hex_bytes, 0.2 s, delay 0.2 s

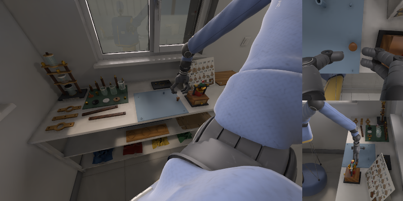R 241 529 697, 0 100 -1, 99 0 17, 40, tips 0 -32 159, 15 30 160, -15 31 160. Base. Camera 627, 0 66 75, 100 0 0

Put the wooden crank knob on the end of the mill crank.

7FA80381C800800800BDF800800800800800800800800800800800800
